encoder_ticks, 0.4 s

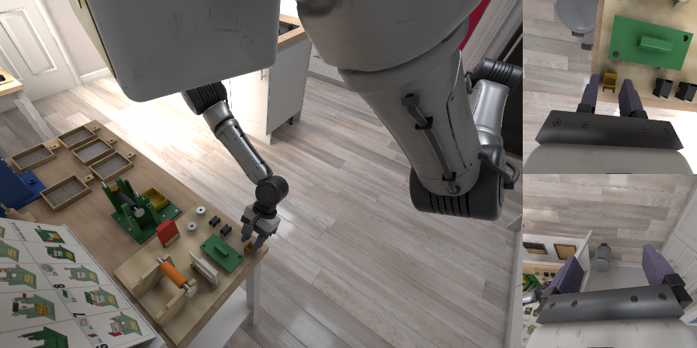R joints 34 20 -29 77 -145 96 -9, 575 -235 314, 3 7 -100, 52 -85 -4, 94. L joints 13 2 -88 63 47 -62 -98, 100 -72 41, -45 -13 -88, -29 96 0, 34. Torso joints 690. Base. Camera -111 -393 721, 41 56 -72, 82 -57 3
2434,2280,1719,2922,399,3145,1940,94,2199,2074,1042,2760,2586,1347,934,34,690,0,0,2048

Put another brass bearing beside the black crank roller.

2434,2280,1719,2922,399,3145,1940,94,2190,2059,1041,2719,2586,1369,918,34,691,0,0,2048
